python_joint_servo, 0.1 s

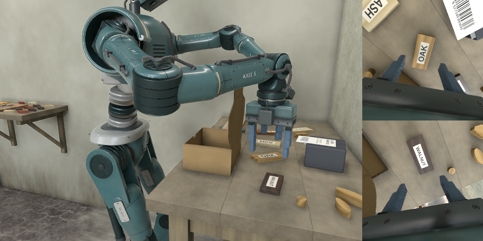R joints 60 51 -62 102 74 -94 -20, 464 -253 119, 2 5 -100, 91 -42 0, 72. L joints 99 2 -123 71 -69 63 -92, 506 -9 94, 1 0 -100, 45 -89 1, 72. Torso joints 467. Base. Camera 359 -900 346, -18 96 -23, 98 18 -1
right.servo_j([1.045, 0.899, -1.084, 1.781, 1.289, -1.640, -0.355])
right.gripper.move(0.072)
left.servo_j([1.729, 0.028, -2.141, 1.233, -1.205, 1.101, -1.605])
left.gripper.move(0.072)
torso.move(0.467)
base.move(0.000, 0.000, 0.000)

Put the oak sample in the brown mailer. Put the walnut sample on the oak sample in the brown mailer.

right.servo_j([1.062, 0.775, -1.140, 1.699, 1.224, -1.654, -0.422])
left.servo_j([1.729, 0.029, -2.141, 1.234, -1.205, 1.102, -1.607])
